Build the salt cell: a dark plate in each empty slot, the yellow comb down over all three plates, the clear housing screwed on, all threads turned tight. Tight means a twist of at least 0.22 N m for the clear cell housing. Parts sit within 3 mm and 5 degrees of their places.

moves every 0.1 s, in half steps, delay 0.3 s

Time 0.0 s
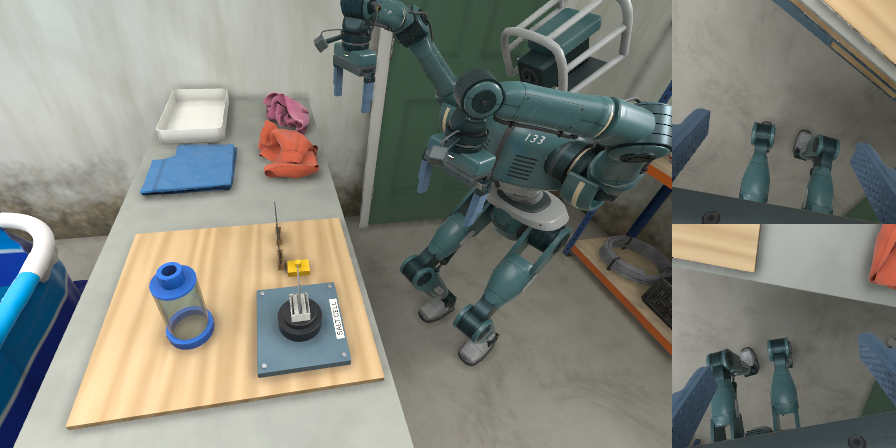C540 R511588472501600500445501583110e552554531 L555603386500600500444500583110e629562389

hold
R500496500 L500496500
R500486500e500486500 L500486500e500486500
R500472500e500470500 L500472500e500470500
R500460500e500460500 L500460500e500460500
R500452500e501458498 L500452500e499458502
R500450500e501458496 L500450500e499458504
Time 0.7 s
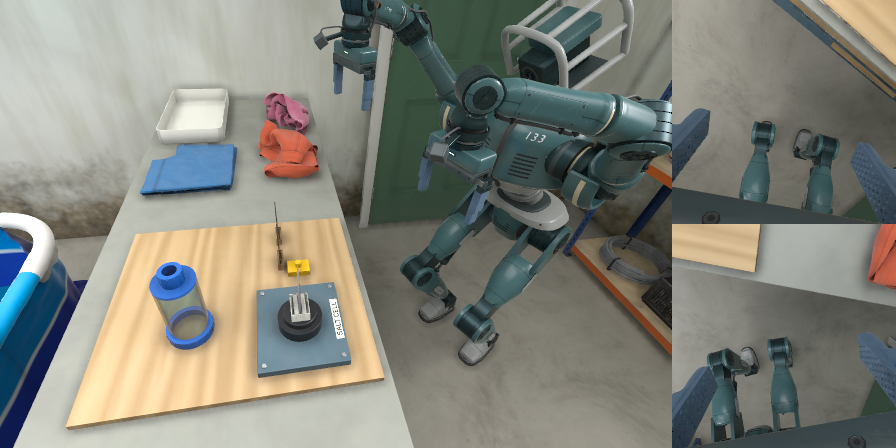C540 R511584472501600500445501583110e552551531 L555599386500600500444500583110e629559390

R500456500e501460498 L500456500e499460502
R500460500e500462500 L500462500e500462500
R500462500e500462500 L500462500e500462500
R500464500e499462502 L500464500e501462498
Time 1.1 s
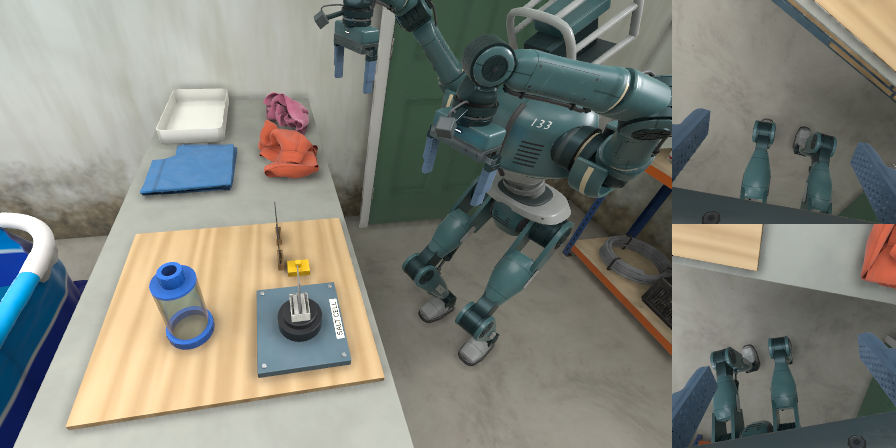C540 R511574473501600500445501583110e552542531 L555589386500600500444500583110e628549390

R500462500e500460500 L500460500e500460500
R500462500e500460500 L500462500e500460500
R500462500e500460500 L500462500e500460500
R500460500e500460500 L500460500e500460500
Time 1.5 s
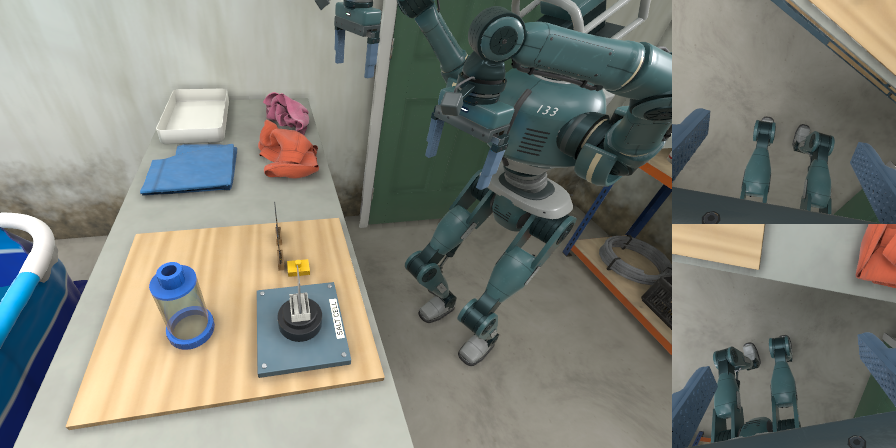C540 R511565473501600500445501583110e552533531 L555580386500600500444500583110e628541390

R500462500e500460500 L500460500e500460500
R500466500e499460502 L500466500e501462498
R500474500e498464506 L500476500e502464494
R500488500e498480506 L500490500e501480496
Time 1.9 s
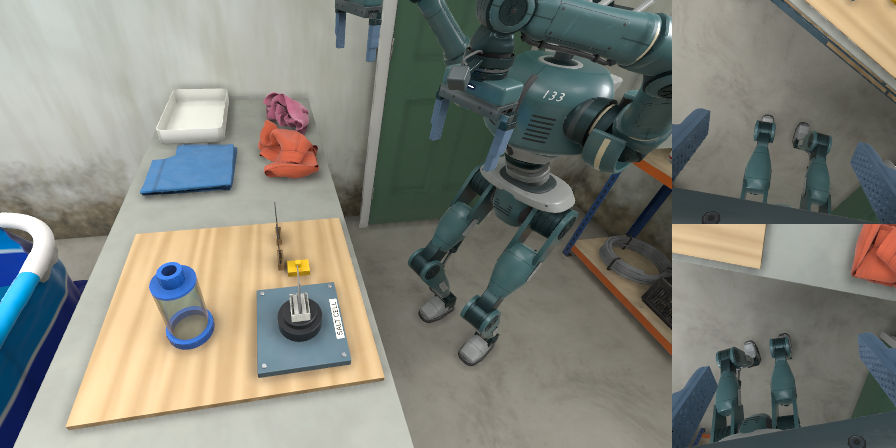C540 R511557473501600500445501583110e552524531 L555571386500600500444500583110e628532390

L500498500
hold
hold
hold
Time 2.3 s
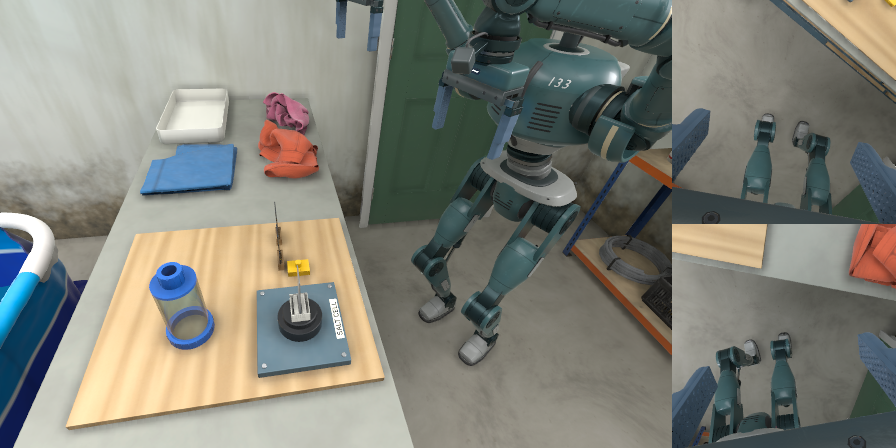C540 R511553473501600500445501583110e552519532 L555569387500600500444500583110e629527389

hold
B504501501
B511504504
B521508507
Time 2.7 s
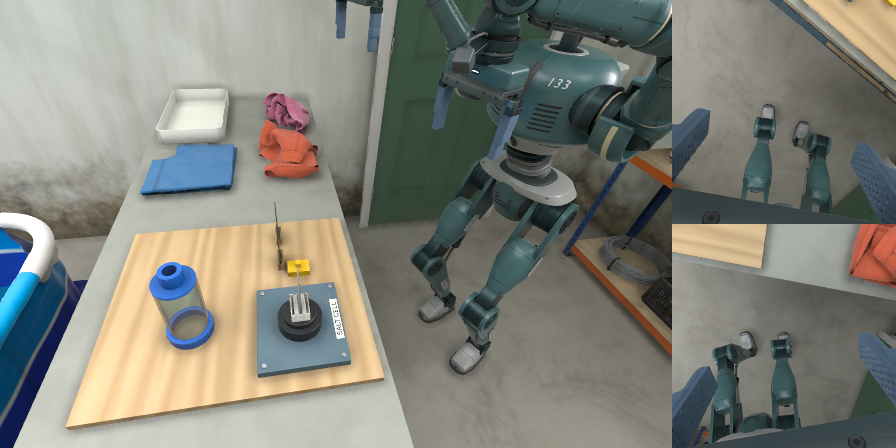C540 R511553473501600500445501583110e552520531 L555568386500600500444500583110e629527389

B531512509
B539515512
B546518514
B552521516
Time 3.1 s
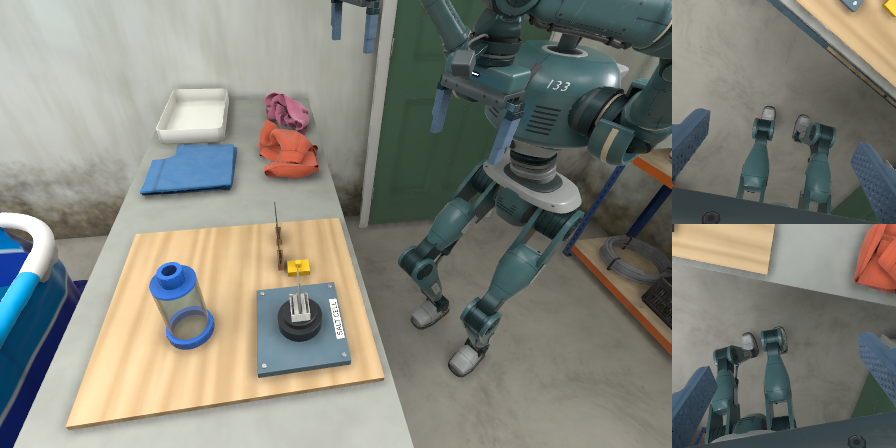C540 R506553463501600499443501582110e546519522 L552568378499600500442500582110e625527382

B557523518
B560524519
R499500497 B560524519
B561524520
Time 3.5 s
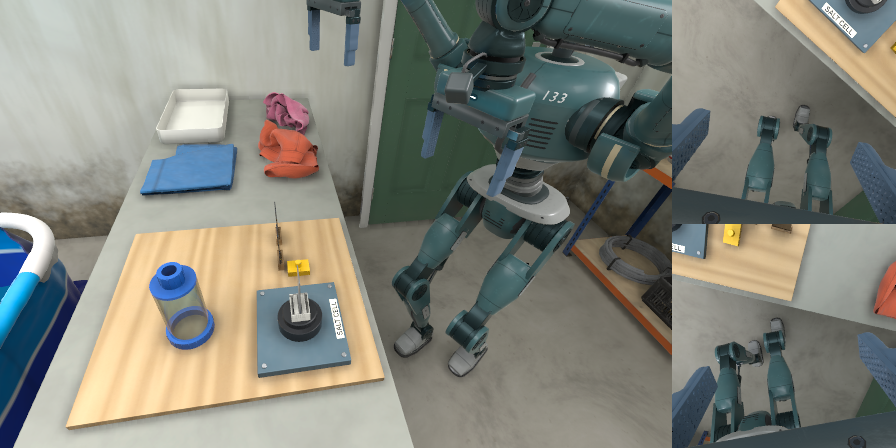C540 R494553436501600499439501580110e531520497 L544568353500600500438500579110e617527361

B561524520
B557522518
B554521516
B548519515
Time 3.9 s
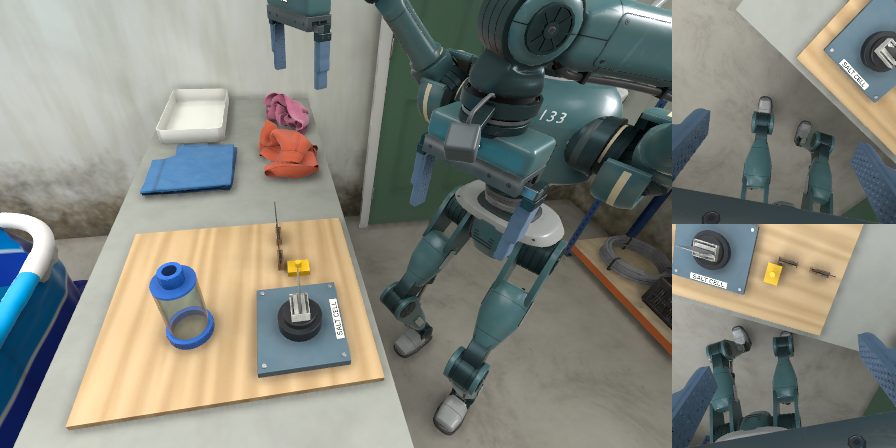C540 R481553402501600500435501576110e514519466 L535568323500600500434500575110e608527335

B542517514
B535513511
B526510508
B517507505
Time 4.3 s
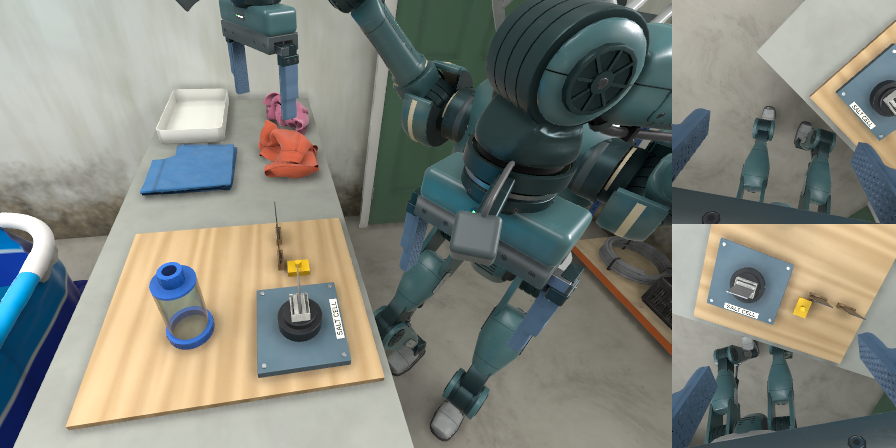C540 R472553375501600500431501573110e502520440 L530568298500600500430500572110e603527314

hold
hold
hold
hold
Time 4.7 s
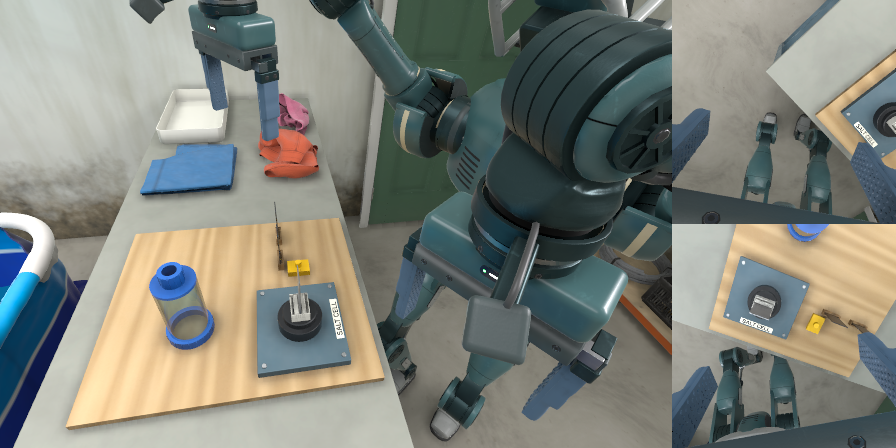C540 R469553364501600500430501571110e498520431 L529569288500600500429500570110e601527306

hold
hold
hold
R502526515500506500460e483514527
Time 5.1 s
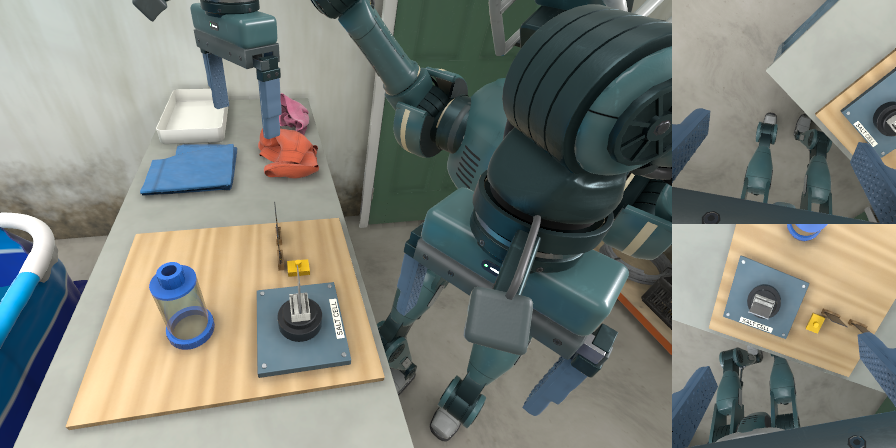C540 R469553365501600500430501571110e498519431 L529568289500600500429500570110e601527307

R502556530500512500460e463530554
R501578546500518500463e457540570
R503592554500520500500e458552577
R504596557500522500500e465556577
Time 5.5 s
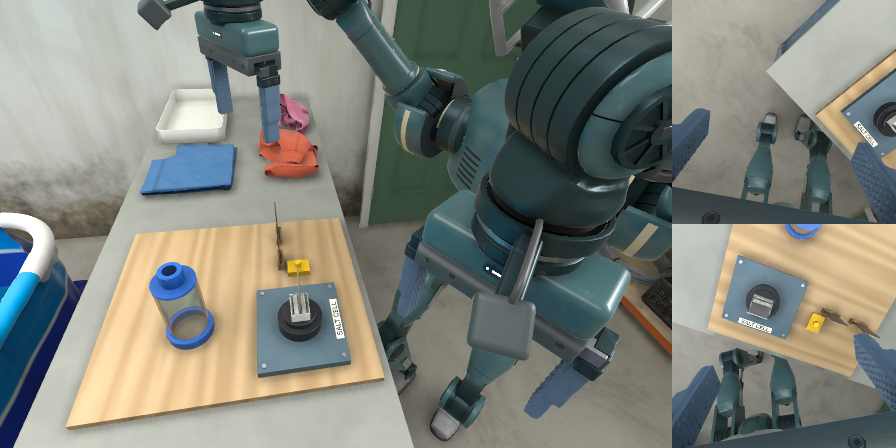C540 R470559369501600500433501574095e494523437 L529568289500600500429500570110e601527306

R504598557500522500500e468562572
R505600558500522500500e473564568
R505600558500522500500e477572566
R504598557500522500500e483572563
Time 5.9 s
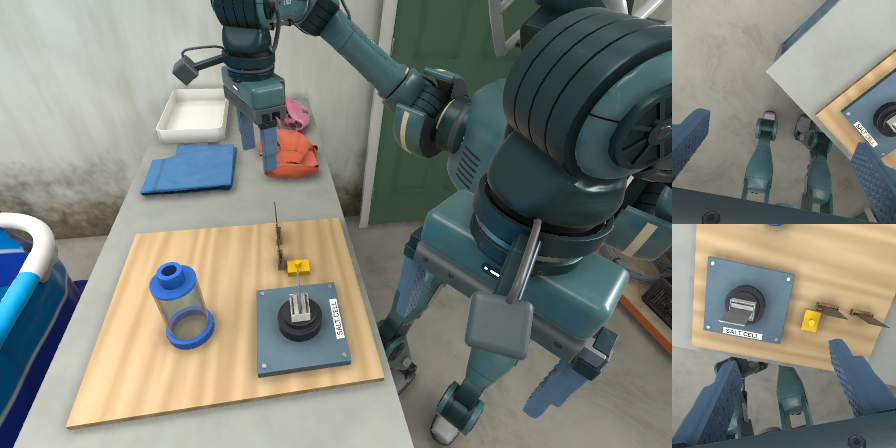C540 R471580381500600500446500584067e486535454 L529568289500600500429500570110e601527306

R504598557501522498500e488576559
R505600558501522498500e494582558
R505598555500522500500e502580556
R505594555500522500500
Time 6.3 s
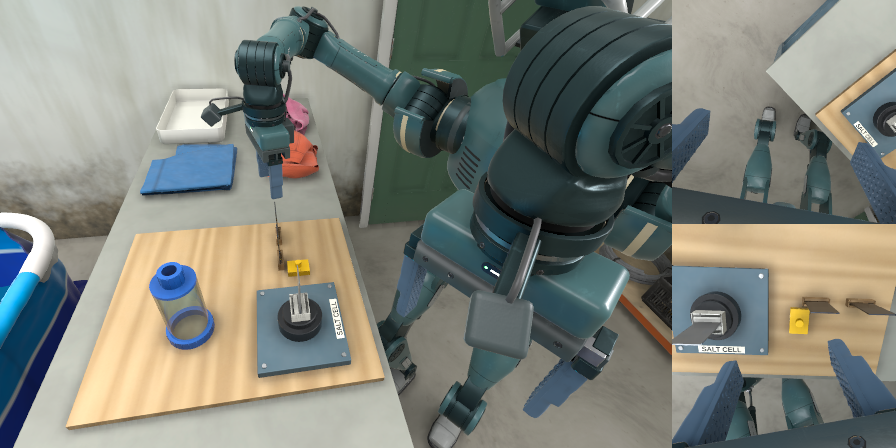C540 R472605395500600500464500593067e482551468 L529568289500600500429500570110e601527306

R505588551500520500500
R503568540500516500500
R502546527500510500500
R501522513
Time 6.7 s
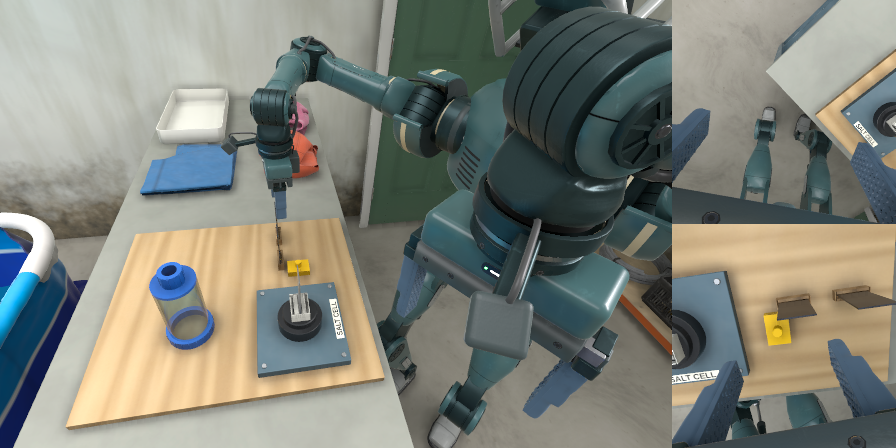C540 R473623406500600500478500597067e484567480 L529568289500600500429500570110e601527306

R501508503500502500500
hold
hold
R487514491500500500491
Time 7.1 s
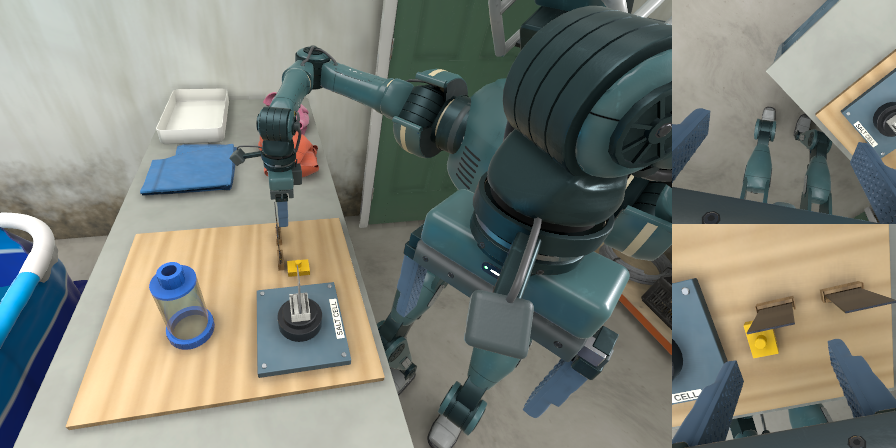C540 R473630409500600499482501598067e486571483 L529568289500600500429500570110e601527307

R476530482e485498476
R479544484e485508479
R488550492
R495554497500498500500
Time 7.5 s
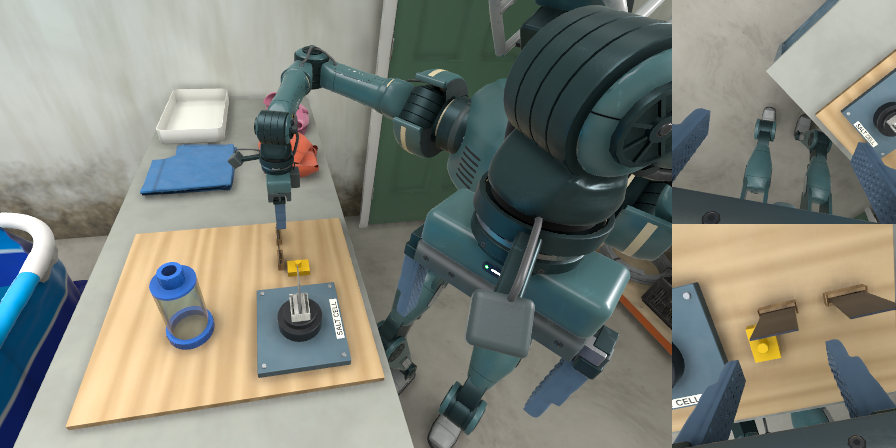C540 R471633407500600500483500599058e484570481 L529568289500600500429500570110e601527307

R498554499
R500548500
R500536500500500500460
R500520500500500500460
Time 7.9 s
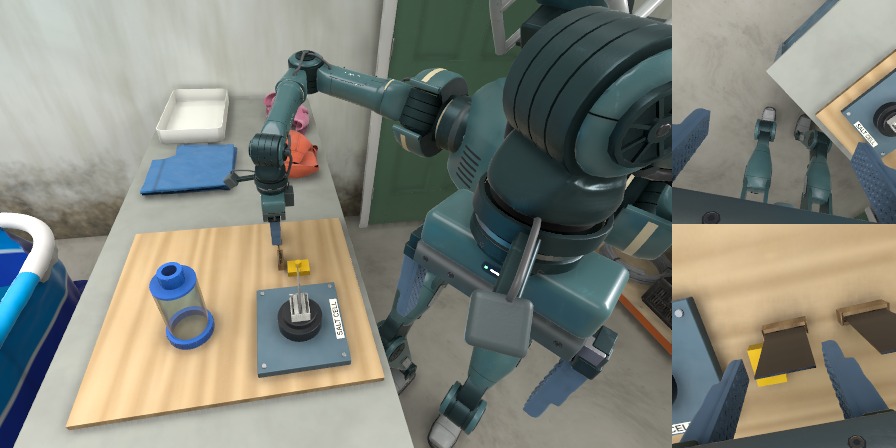C540 R469645406500600500482500598058e482572478 L529568289500600500429500570110e601527306

R501506498500500500460
hold
hold
R499500502500502500460
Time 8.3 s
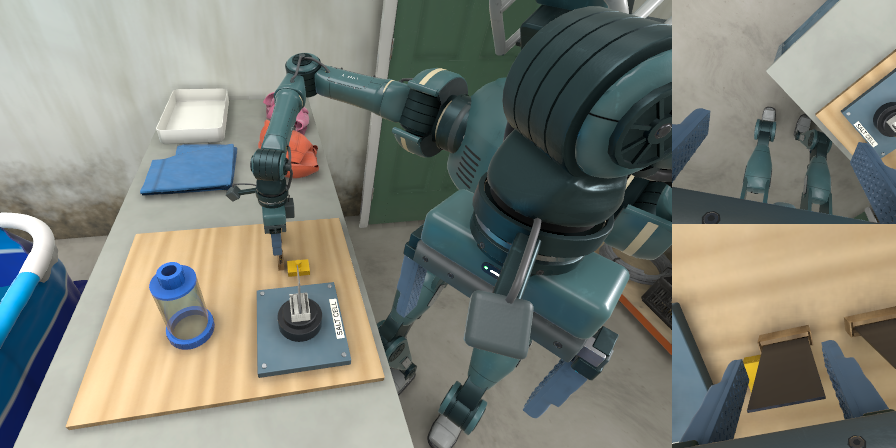C540 R469650406500600500482500598058e481573477 L529568289500600500429500570110e601527306

R499500502500502500490
R500500500500500500490
R500500500500500500490
hold
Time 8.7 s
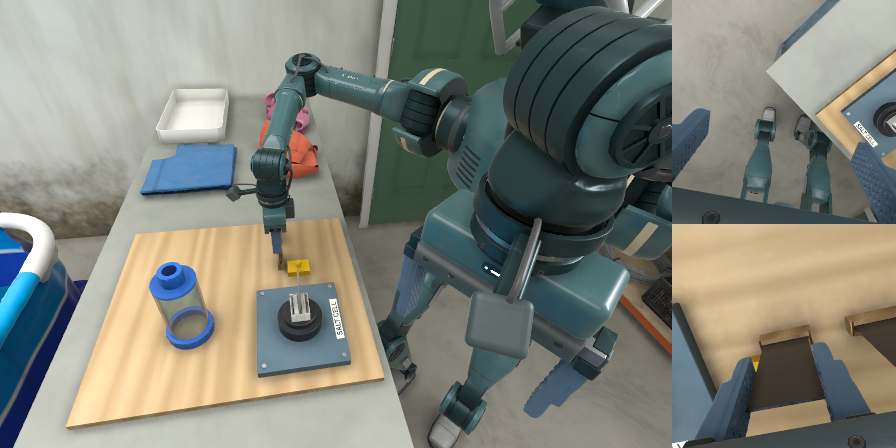C540 R469650406500600500483500598044e482573477 L529568289500600500429500570110e601527306

hold
hold
hold
R500470500
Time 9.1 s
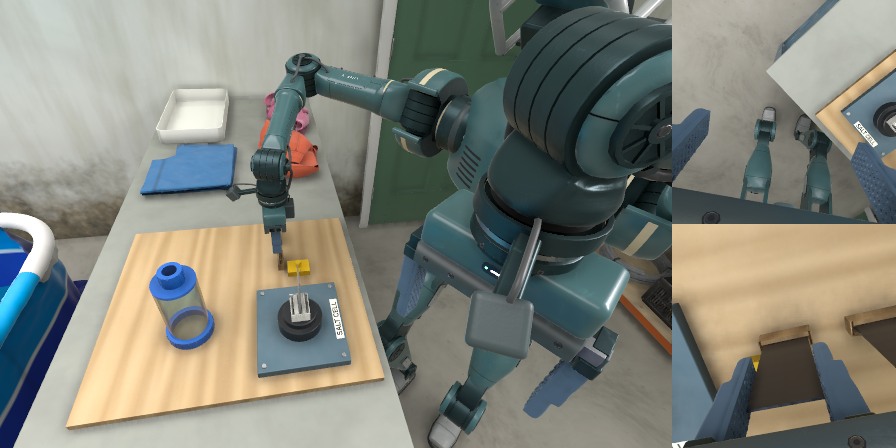C540 R469650406500600500483500598044e482573477 L529568289500600500429500570110e601527306

R499440497
R506422483
R512416463501500503500
R519434434
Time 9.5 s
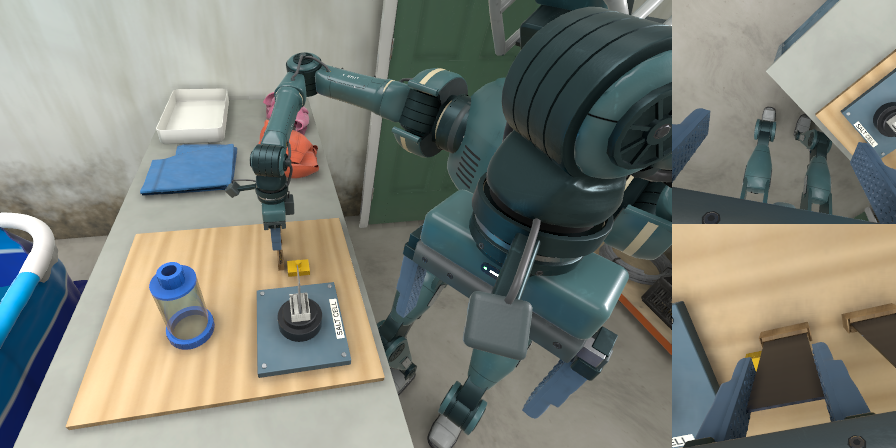C540 R469644406500600500483500599044e482572478 L529568289500600500429500570110e601527306

R527456410501500503500
R530470405
R527474410498500503500
R521478430
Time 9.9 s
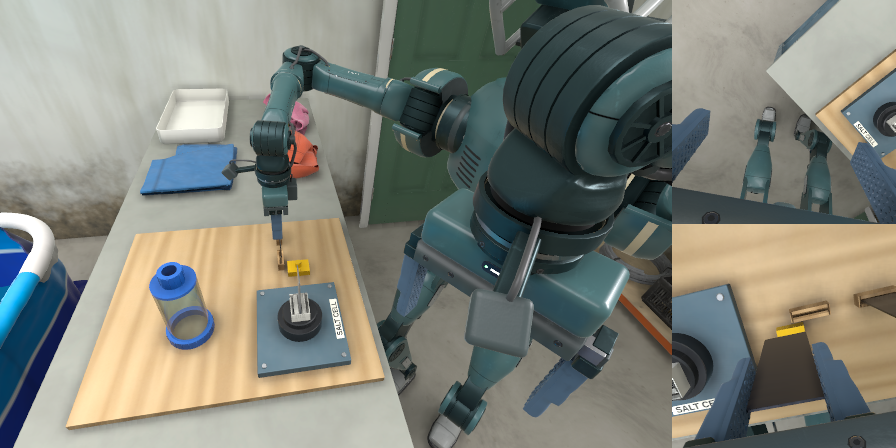C540 R473629393498600501483499599044e478566467 L529568289500600500429500570110e601527306

R514486452
R506492475
R503498492
hold
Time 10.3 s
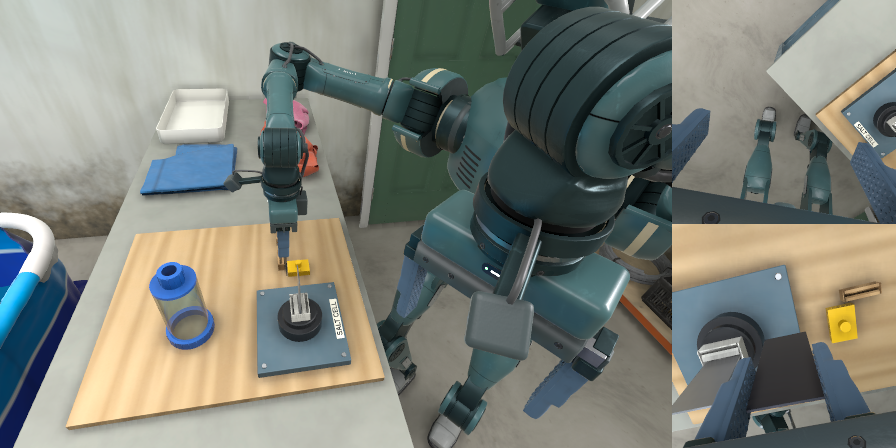C540 R478624377497600500483499599044e474561451 L529568289500600500429500570110e601527306

hold
hold
hold
R506500475
